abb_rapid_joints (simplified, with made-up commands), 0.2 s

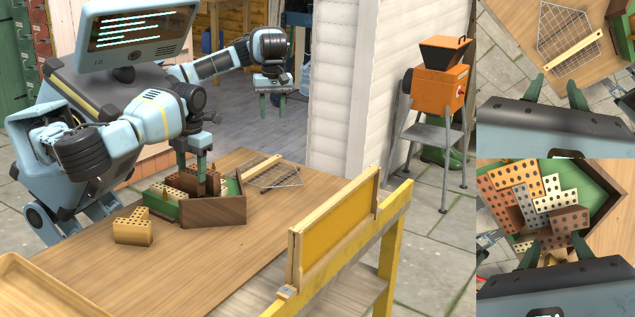R joints 137 36 -85 115 -72 97 3, 426 -126 133, 0 0 -100, 98 -21 0, 58. L joints 144 43 -88 97 109 -104 -1, 503 222 193, 0 0 -100, -86 -52 0, 46. Torso joints 343. Base. Camera 1091 -1177 754, -41 81 -42, 90 45 -1
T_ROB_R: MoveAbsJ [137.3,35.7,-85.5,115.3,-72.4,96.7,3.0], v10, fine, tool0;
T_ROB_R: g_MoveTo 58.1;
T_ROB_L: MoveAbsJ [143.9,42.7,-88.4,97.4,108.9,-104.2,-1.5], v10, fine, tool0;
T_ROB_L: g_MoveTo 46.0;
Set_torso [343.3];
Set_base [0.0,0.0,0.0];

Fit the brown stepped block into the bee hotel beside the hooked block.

T_ROB_R: MoveAbsJ [137.1,35.8,-85.6,115.5,-72.6,96.5,3.1], v20, fine, tool0;
T_ROB_R: g_MoveTo 47.1;
Set_base [-0.2,0.0,0.0];
